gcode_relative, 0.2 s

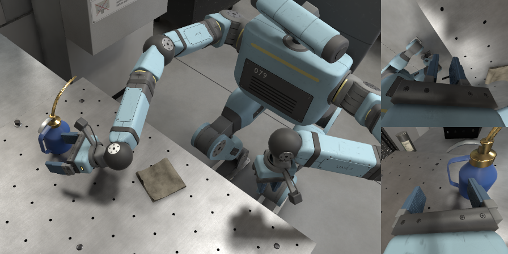R 890 -266 950, 45 -86 -26, -89 -47 0, 91. L 602 223 976, 0 0 -100, 74 -67 0, 26. Camera 1237 358 1864, -55 -35 -76, -63 77 10

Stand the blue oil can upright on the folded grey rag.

T1 G91 G1 X-1.6 Y2.1 Z0.6
